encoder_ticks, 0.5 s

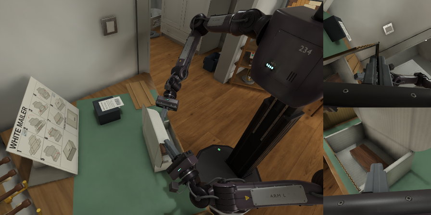R joints 23 72 -71 103 9 13 -124, 484 -214 858, 64 65 -41, 70 -71 -3, 0. L joints 43 28 -69 63 -11 56 -76, 564 -32 956, 12 -98 17, -50 9 86, 2. Torso joints 768. Base. Camera 790 290 1529, -36 -61 -70, -89 46 6
2308,2872,1237,3217,2152,2195,637,0,2540,2365,1259,2763,1920,2688,1188,2,768,0,0,2048

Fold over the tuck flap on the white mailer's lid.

2310,2869,1235,3212,2140,2189,638,0,2623,2276,1143,2572,1990,2853,1033,4,768,0,0,2048
